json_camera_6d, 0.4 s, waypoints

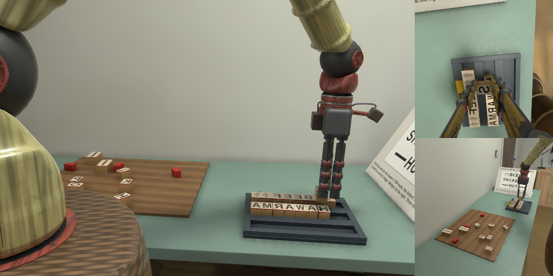R 268 106 821, -2 97 25, -17 24 -96, 33. Base. Camera 386, 0 -97 -25
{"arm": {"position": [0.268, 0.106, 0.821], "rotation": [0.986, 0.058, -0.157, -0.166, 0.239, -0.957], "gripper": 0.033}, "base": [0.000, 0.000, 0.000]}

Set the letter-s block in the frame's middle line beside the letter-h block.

{"arm": {"position": [0.295, 0.117, 0.802], "rotation": [0.992, 0.040, -0.121, -0.127, 0.241, -0.962], "gripper": 0.024}, "base": [0.000, 0.000, 0.000]}
